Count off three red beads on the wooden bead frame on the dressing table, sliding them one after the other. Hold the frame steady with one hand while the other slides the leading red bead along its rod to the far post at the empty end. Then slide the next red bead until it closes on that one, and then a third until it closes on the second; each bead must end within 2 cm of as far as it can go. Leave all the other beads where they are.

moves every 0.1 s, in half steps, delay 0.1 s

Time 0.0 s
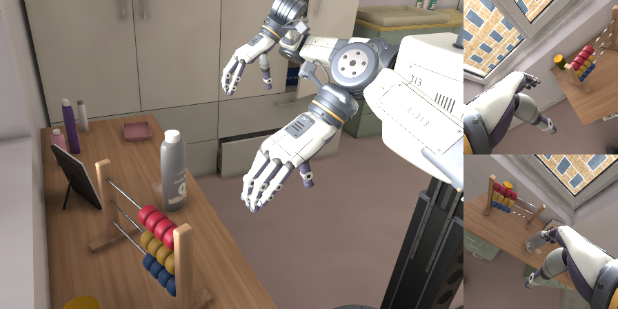C530 R517592497500600500409500459096t515488623i521606624m504606625r487607622l472604602e559583578 L526594384500600500591500542096t515512623i521394624m504394625r487393622l472396602e600572334

hold
Rm500498500
Ri498500500m500481499r500489501l500498501
Ri496500500m500456485r500458494l502476507
Ri495500500m502445462r502437467l506446496
Rm502460457r503450448l507439468
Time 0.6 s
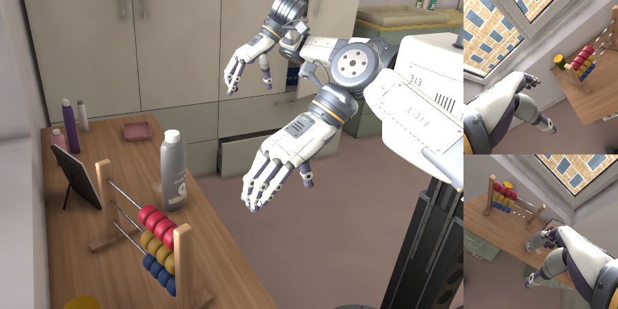C530 R517592497500600500409500459080t515488623i517606624m504560609r488561613l474576609e559583578 L526594384500600500591500542096t515512623i521394624m504394625r487393622l472396602e600572334

Ri498500500m502483470r502478457l505462455
Rm501496487l501489465
Rm500499494l500501487
Rt500501500i500499500m500500495r500501495l500502494 Lt500499500i500501500m500501500r500501500l500501500
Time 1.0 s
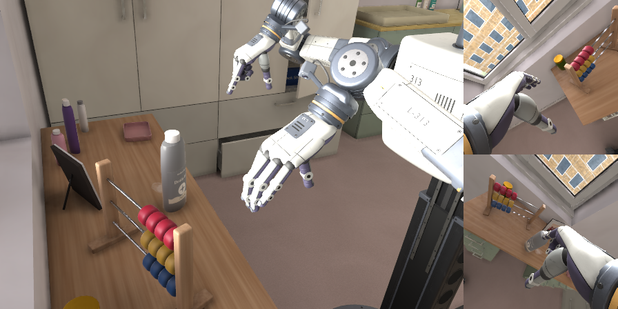C530 R517592497500600500409500459072t515488623i515605624m506544578r490540570l478538564e559583578 L526594384500600500591500542096t515512623i521394624m504394625r487393622l472396602e600572334

R495502491t500512501i500489501 L498504498502500502500t500489501i500512501m500512500r500512500l500509505
R489504480499498504500t500515501i500487501 L493510495505498505500t500488501i500514501r500512500l500508504
R477508459497496508500t500515501i500485501 L486524489513494508500t500486501i500513500m500512500r500512500
R463514433496492510500t500513500i500487500 L478538484520492512500t500487500i500512500m500512500r500512500l501511503
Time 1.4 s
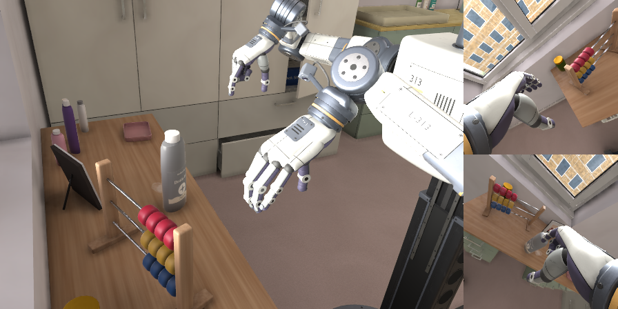C530 R515593493498600499410497457050t515502624i515591625m506544574r490540566l478539560e556583576 L524596384497600504590501543077t515499624i521409625m504406625r487406622l472406607e602575333

R450518412496490513500t500506500i500493500l501500499 L470548483526492517500t500488500i500512500m500512500r500512500l500513502
R448522404497490516500t501518499i501483499m500500497r500500498l501500498 L467552480529490519500t500489500i500505500m500512500r500512500l500511501
R449522406497492516500t500506500i500494500m500500499r500499500l501500500 L470552483529490519500t500496500i500505500m500505500r500505500l500503499
R451520406495490515500t501516498i501485498m500500498r500500498l500500498 L472550485527490519500t500497500m500504500r500504500l500501499
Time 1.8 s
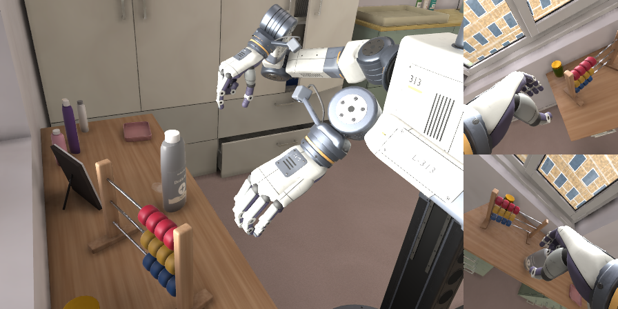C530 R504597474488599496413488452027t516518624i516575625m506544572r490540565l479539559e540597558 L517607380484596523587503550052t515486625i521419625m504420625r488420622l473419610e609586330

R449522408495490515500t499494500i499507500m500500502r500500501l500500501 L472550487527490519500i500502500m500501500
R447526410495490515500 L468552486529490519500t500489498i500506499m500504499
R447528410495490515500i499510501 L468554488529490519500t500496500i500503500m500502500e529546499
R447528410493490515500 L467554490527490519500t501489499i500506500m500504500
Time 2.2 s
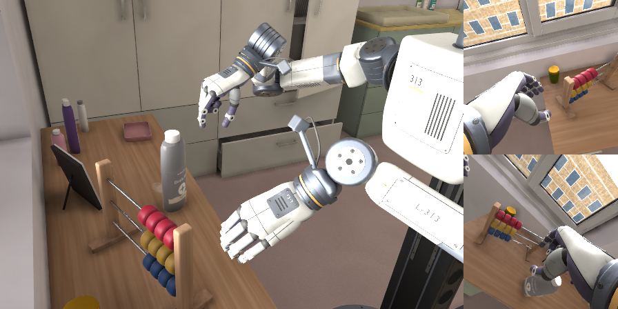C530 R493602454478597492419478445035t515513624i515581625m506544574r490540566l479539560e533604541 L510617378469586540582504556041t515480624i521425625m504423625r488421622l473420609e615596330

R446530412493490515500 L468552495527490519500t500505501i500497501m500499501
R446534414495490515500 L466552498529488519500i500497500m500499500
R444538415495492517500 L465552502529488521500m500498500
R443542417493492517500 L464552506527490521500
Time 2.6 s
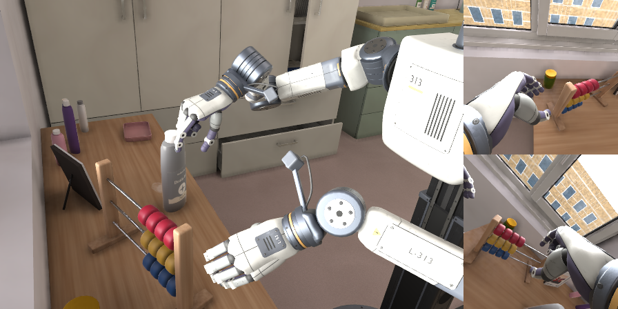C530 R481608435468594487426467441036t515512624i515582625m506544574r490540566l479539560e530610528 L502628378454571553577503563046t515483625i521423625m504423625r488421622l473420609e618608333

R448546426494490513500 L468548511525490519500
R452548439496492513500 L469540515524490516500
R462544461496494510500 L477528514518492511500
R477536480497496508500 L486518512513496508500
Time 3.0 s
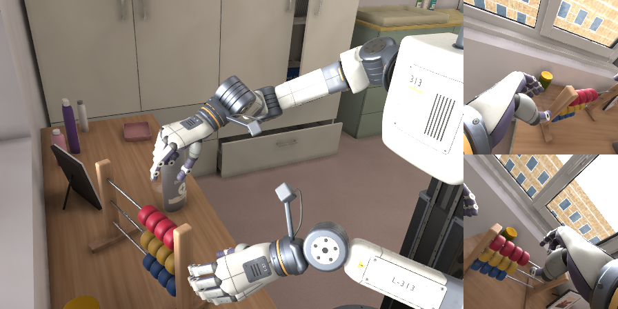C530 R472617421461591483433460437036t515512624i515582625m506544574r490540566l479539560e530615518 L496636381443556561573500568047t515484625i521422625m504422625r488421622l473420609e618619339

R487522494 L495508507
hold
L500500502
hold
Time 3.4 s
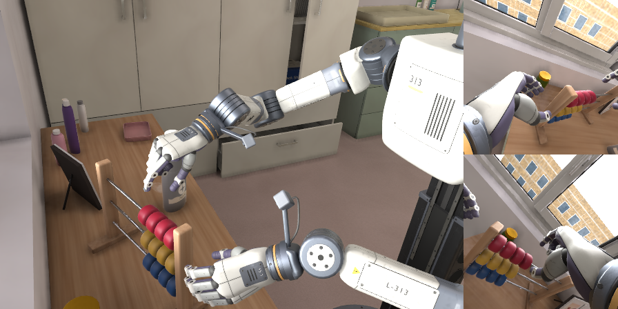C530 R470620420460590482434458437036t515512624i515582625m506544574r490540566l479539560e531616518 L495637382442553562573500569047t515484625i521422625m504422625r488421622l473420609e618621341

hold
hold
R494512499 L492506509
R486528498 L484516520
R479546494 L472526532e473516528
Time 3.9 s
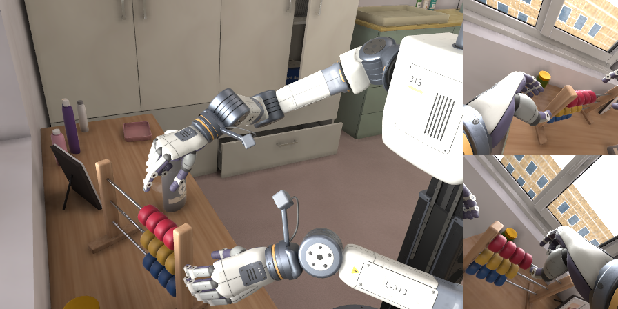C530 R469622420460590482434458437036t515512624i515582625m506544574r490540566l479539560e532617518 L494637383442553562573500569047t515484625i521422625m504422625r488421622l473420609e617622342

R475554494 L465532539500498500500e465518537
R475554492 L465532539
R479544492 L470528531
R487530494 L480518521
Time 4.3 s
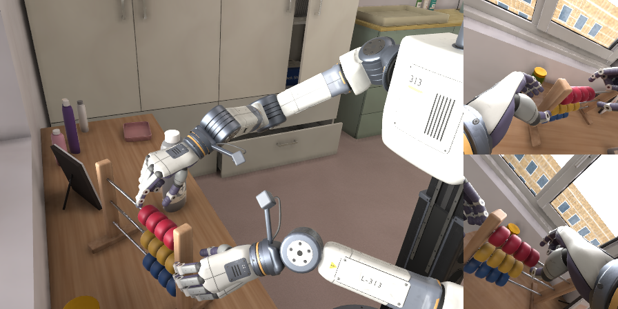C530 R464632418460590482434458437036t515512624i515582625m506544574r490540566l479539560e533620516 L487644391442553561572500569047t515484625i521422625m504422625r488421622l473420609e610625350

R493518495 L490510512
R498510498 L495504505
hold
R500500500
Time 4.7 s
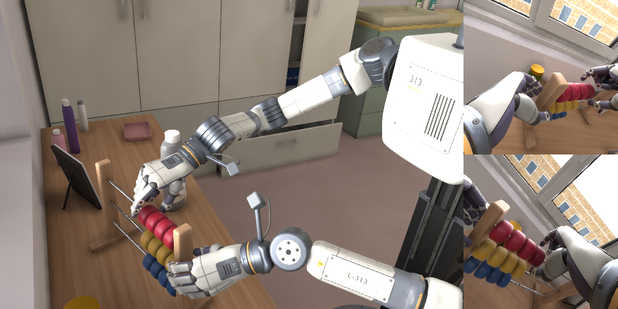C530 R463636418460590482434458437036t515512624i515582625m506544574r490540566l479539560e534621515 L485646393441553561572500569047t515484625i521422625m504422625r488421622l473420609e609626352

hold
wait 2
Rt500506500i500495500 Lt500494500i500510500m500505500r500510500l500505500
R502500498
Ri500495500 Lt500494500i500505500m500505500r500505500l500505500
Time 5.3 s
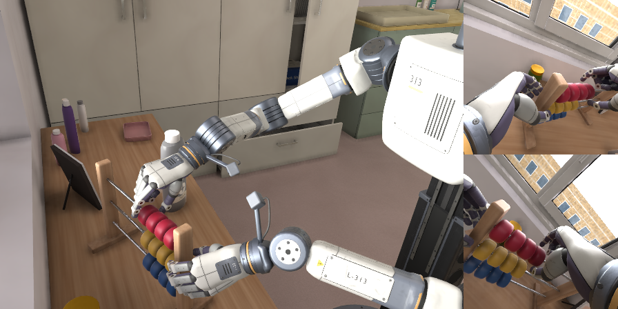C530 R463636417460590482434458437031t515516624i515578625m506544574r490540566l479539560e534621515 L485646393441553561572500569037t515480625i521430625m504426625r488429622l473424609e609626352

R502500498t500504500i500495500 Lt500495500m500505500r500503500l500505500
Rt501500500i500499500 Lt500499500i500501500m500502500r500503500l500506500
Rt501508499i501492499m500500499r500500499l500500499 Lt501488497i500507498m500502499r500504500l500506500
Rt502519496i502482496m500500497r500500497l500500497 Lt502477493i500514497m500505498
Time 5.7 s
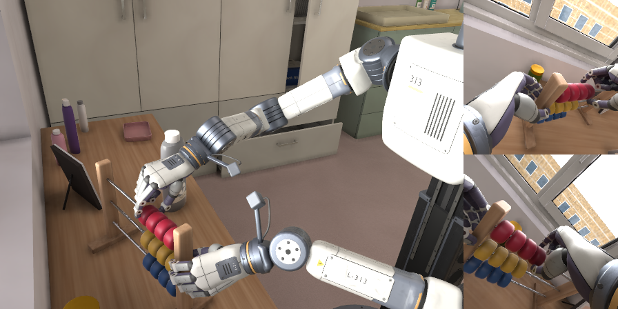C530 R463636417460590482434458437027t515518624i515574625m506544574r490540566l479539559e534621515 L485646393441553561572500569032t515477625i521430625m504429625r488433622l473430609e609626352

R498500502t503527494i503475493 Lt502474492i499515496m500506498
R490500509502500502500t502518496i502484496m500500497r500500497l501501497e496492510 Lt502478493i499514496
R480500521503502505500t501518496i501483496m500500497r500500497l501501498 Lt502479494i499515496m500507498r500502500l500502500
R463500538507506507500t501516497i501485497m500500497l501501498 Lt502481494
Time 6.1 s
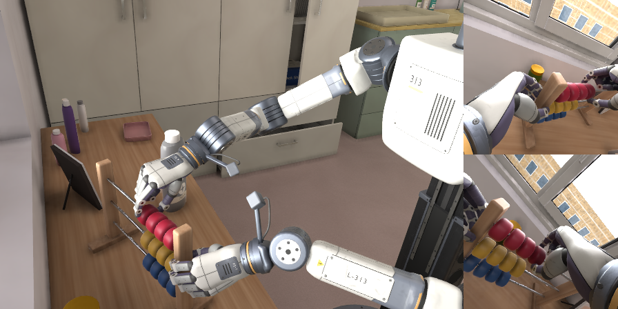C530 R461636419458589483435458437024t515519624i516572625m506544570r490540562l479540556e533620516 L485646393441553561572500569030t515475624i521430625m504429625r487434622l473433609e609626352

R448500552510508510500t500515497i501486497m500500497r500500497l500500498 Lt502482495i500513497m500506498r500503499
R439500562514508513500t501513498i502488498m500500497l500500498 Lt501484496i500512498m500505499r500503499
R438500564514508513500t501512498i501490498m500500497r500501497l500500498 Lt501485497i500511498
R438500564514510515500t501511498i501491498m500500497l500501498 Lt501486497m500504499
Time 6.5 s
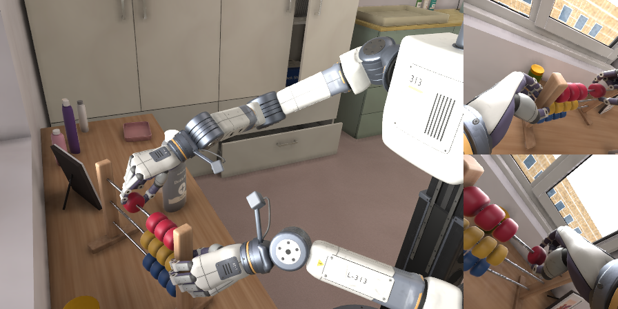C530 R449636432451587493435458437024t515519624i515572625m506544566r490540559l479541553e532617520 L485646393441553561572500569030t515476624i521431626m504430625r487435622l473434609e609626352

R439502562514510515500t501510499m500500497r500501498l500501498 Lt501487497i499509498m500503499
R443502557512508512500i501492499m500501498r500501498 Lt501488497i499508498r500501500
R451502550510506510500e494484511 Lt501490498i500507498m500502499
R465502537507504507500i501491499m500501499r499501499
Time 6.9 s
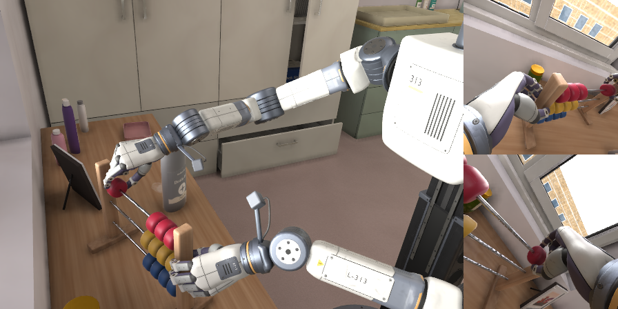C530 R437636444443582504435458437025t514519624i515573625m506545563r490542556l478542551e531614523 L485646393441553561572500569031t515477624i521431625m504430625r487435622l473434609e609626352

R478500523505504505500 Lt501490498
R490500510t501509499i501492499r500502500 Lt501489498
Rt500507499i501494499r500501500 Lt501487497i499508498
R498502502t499506499i500496499m500500502r500500501
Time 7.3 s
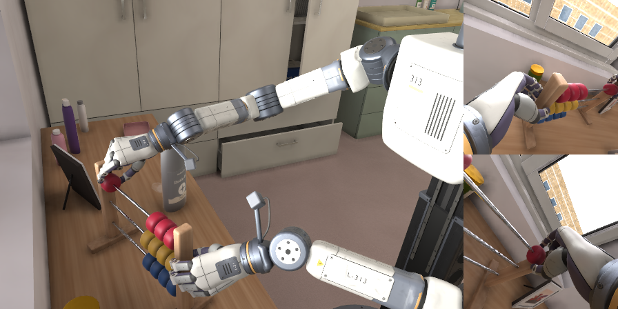C530 R434636447442581506435458437025t516519624i516573625m506545563r490543556l478542551e531614524 L485646393441553561572500569031t516477624i521431625m504430625r487435622l473434609e608626352

R498502502t499505499m500499503r500499502l501499501 Lt500487497r500501500
Rt499503500i500497500m500499502
Rt500501500i500499500m500500499r500501500l500500501 Lr500502499
R498502502t500499500i500501500m500501498r500501499l500501499
Rt500497500i500503500m500501498
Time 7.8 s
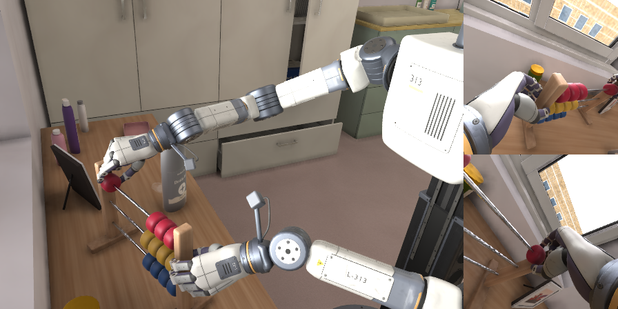C530 R434636448442581506434458437026t515518625i515573625m506544564r490543558l478541552e531614523 L485646393441553561572500569031t515477624i521431625m504430625r487435622l473434609e608626352

R500500498t500495500i500505500r500500499l500500499
R503500494t500493500i500508500m500499505r500498503l500498503
R507500493t500495500i500506500r500499504l500499503
R515500486498498498500t500498500m500500506r500499503l501498504
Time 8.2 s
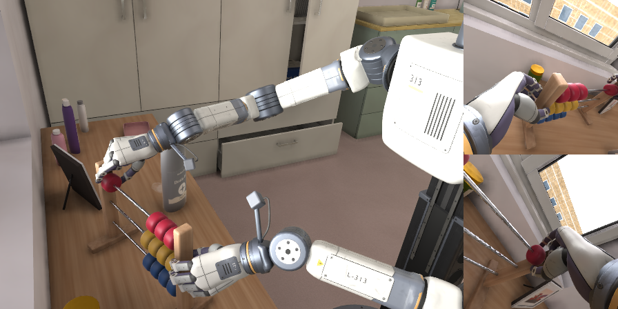C530 R434636447442581506434458437035t515513625i515580625m506544566r490541558l478540553e531614523 L485646393441553561572500569031t515477624i521431625m504430625r487435621l473434609e609626352

R522498477495496495500m500500506r500500502l501499505
R540498458491494492500r500500502
R555500442488492488500m500499504r500500502
R564498432486490485500r500500502l500500502
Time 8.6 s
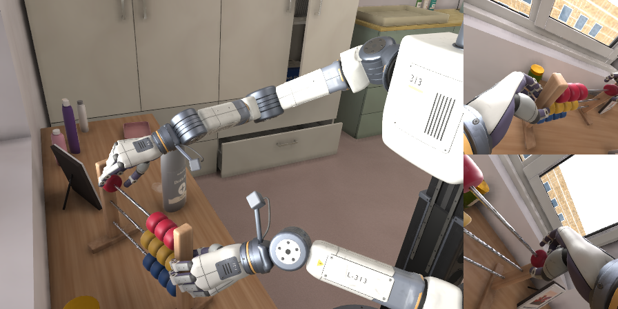C530 R441636441445583501435458437036t515512624i515582625m506544573r490541562l479539558e532616522 L485646393441553561572500569031t515477624i521431625m504430625r487435621l473434609e609626352

R567498428484490485500r500500502
R569500429484490485500r500500502e503514480
R569500427484490485500r500500502e502512476
R565498430486490487500e504514474
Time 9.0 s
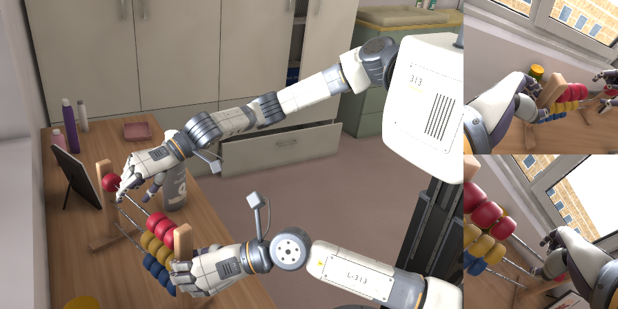C530 R455636425455588488435458437036t515512624i515582625m506543574r490541564l478539560e533619518 L485646393441553561572500569031t515477624i521431625m504430625r487435621l473434609e609626352

R562500434486492487500r500499501e507516473
R547500451490494490500
R530500469493496493500
R513500486
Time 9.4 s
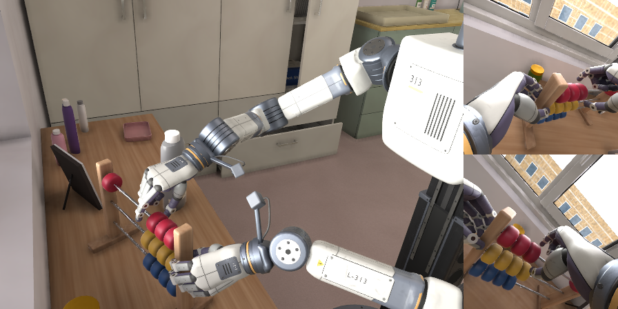C530 R467636413462590478435457437036t515512624i515582625m506543574r490540566l479539560e534621513 L485646393441553561572500569031t515477624i521431625m504430625r487435621l473434609e608626352

L500500500
hold
hold
R500500500t500505500i500495500
R502500498
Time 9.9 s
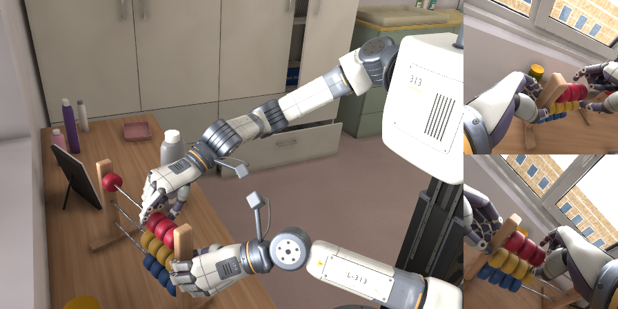C530 R468636412463590477434458438035t515513625i515581625m506543574r490540566l479539560e534621513 L485646393441553561572500569031t515477624i521431625m504430625r487435621l473434609e609626352

R502500498500498500500i500495500
Rt500504500i500495500
Rt500504500
R498500502t500500499i500499500
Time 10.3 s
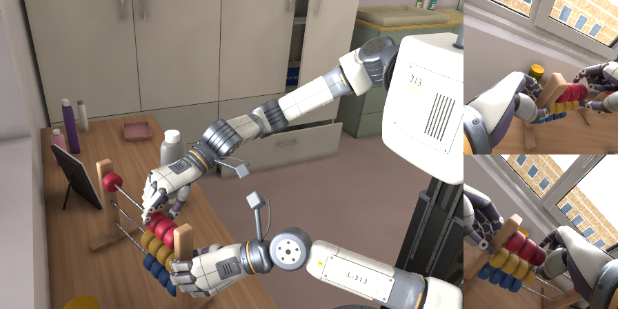C530 R469636412464590477435458437028t515517625i515575625m506543574r490540566l479539560e534621513 L485646393441553561572500569031t515477624i521431625m504430625r487435621l473434609e609626352

R490500509502502500500t500506499i500494499m500500499r500500499l500500499
R481500519504504503500t501515497i501486497m500500497r500500497l501500497
R463500536507506507500t501522496i502479495
R450500552510506512500i502482496m500500497r500500497l501501497 Lt500486497i500509498r501501500
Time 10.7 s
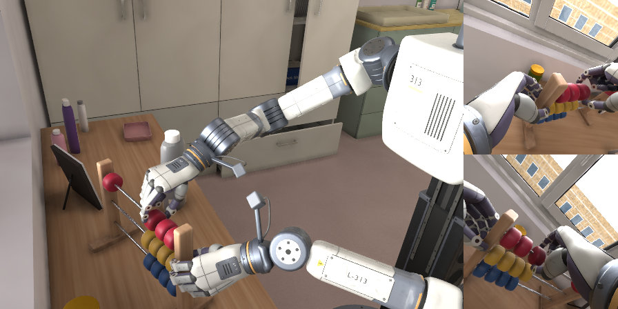C530 R464636416461590480434458437025t515518624i515571625m506543572r490540563l479539557e533621515 L485646393441553561572500569031t515477624i521431625m504430625r487435621l473434609e609626352

R441500561512508512500m500500497r500500497l501500497
R436500564514508513500t501518497i502486497m500500497l500500498
R436500566514510515500t501514498i502488498m500500497r500500497l500500498 Lr500502499
R439502562514510515500t501512498i501491498m500500497l500500498
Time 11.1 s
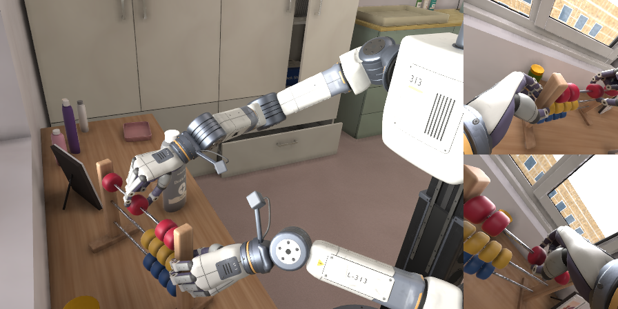C530 R451636430452587491435458437024t515518624i515571625m506543568r490540560l479539554e532618520 L485646393441553561572500569031t515476624i521431625m504430625r488435622l473434609e609626352

R443502557512508512500t501509499i501493499m500500497r500501497l500501498
R451502548510506510500t500507499i500495499m500500497
R465502537509506508500i500496499m500501498r499501499l500501499e494486511
R480500521505504505500t501506499m500501500r499501500l500501500e495490507
